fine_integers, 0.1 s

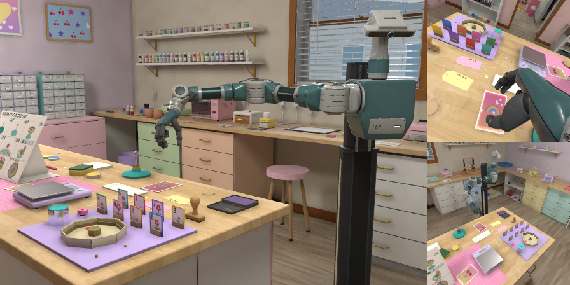R -49 -771 172, 25 20 -95, 62 -78 0, 54, tips 15 13 125, 24 81 125, 6 81 125, -10 40 66, -22 39 59. Base. Camera 1660 -721 459, -98 7 -16, 7 100 0
-4885,-77063,17167,-28327,-9844,-4564,5356,1507,1274,12453,2377,8132,12530,612,8126,12528,-971,3999,6646,-2163,3945,5918,0,0,0

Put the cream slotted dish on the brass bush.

-4917,-77081,17153,-28323,-9847,-4588,5356,1517,1285,12446,2375,8153,12531,608,8139,12527,-973,4004,6677,-2147,3952,5916,1983,594,-121
